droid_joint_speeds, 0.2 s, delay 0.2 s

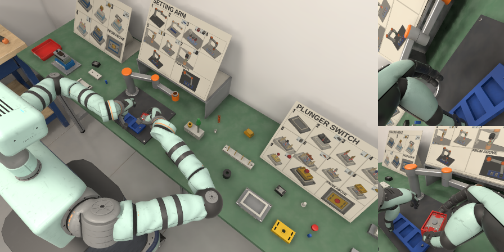R joints 64 52 -62 117 71 -45 92, 432 15 168, -23 68 -70, 95 32 0, 20, tips 14 16 104, 13 61 105, 5 38 53. L joints 59 43 -65 123 81 -142 136, 437 142 90, 5 27 -96, -99 -13 -9, 68, tips 13 1 105, 18 -80 105, 3 -79 106. Torso joints 319. Base. Camera 66 -523 1089, 41 34 -85, 63 -77 0

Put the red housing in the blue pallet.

[-0.37, -0.76, -0.03, -0.29, -0.91, -0.62, 0.73, 0.94, 0.000, 0.000, 0.000, 0.000, 0.000, 0.000, 0.000, 0.000, 0.000, -0.41, 0.62, 0.34, 0.12, -0.70, 0.68, 0.09, 0.16, 0.000, 0.000, 0.000, 0.000, 0.000, 0.000, 0.000, 0.000, 0.000, -0.001, 0.000, 0.000, 0.00]
